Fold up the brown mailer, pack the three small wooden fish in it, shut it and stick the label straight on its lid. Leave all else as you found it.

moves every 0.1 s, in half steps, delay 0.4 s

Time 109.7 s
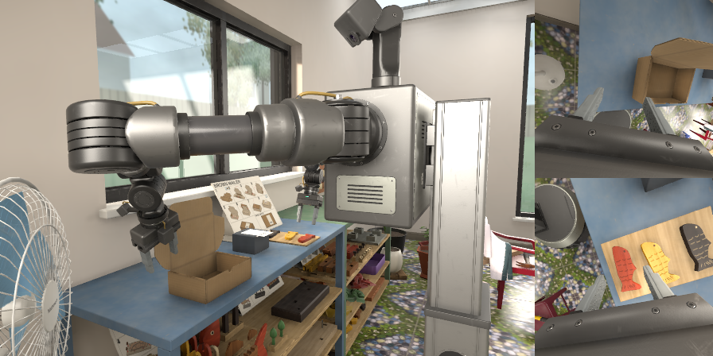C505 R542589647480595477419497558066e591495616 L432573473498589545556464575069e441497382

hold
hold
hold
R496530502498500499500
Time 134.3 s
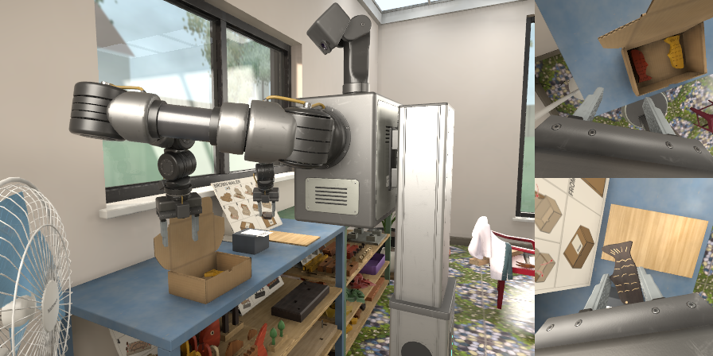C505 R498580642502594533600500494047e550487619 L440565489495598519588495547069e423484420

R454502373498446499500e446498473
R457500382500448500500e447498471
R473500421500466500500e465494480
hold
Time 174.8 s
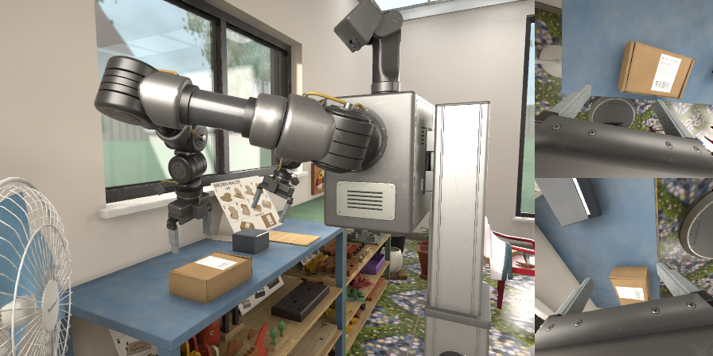C505 R498563565462592502580534451110e561470604 L448565487496596527554480582110e439475413

hold
hold
hold
hold
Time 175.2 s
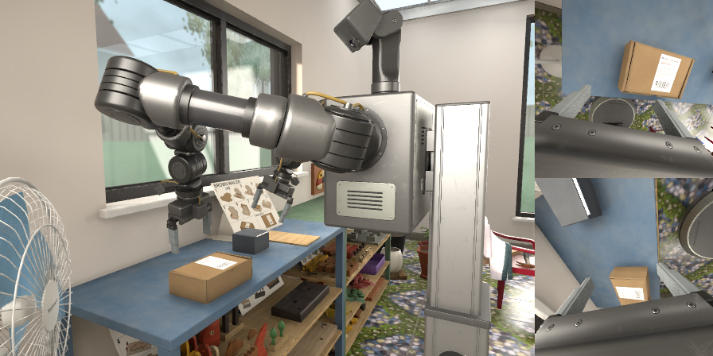C505 R498563565462592502580534451110e561470604 L448565487496596527554480582110e439475413

done
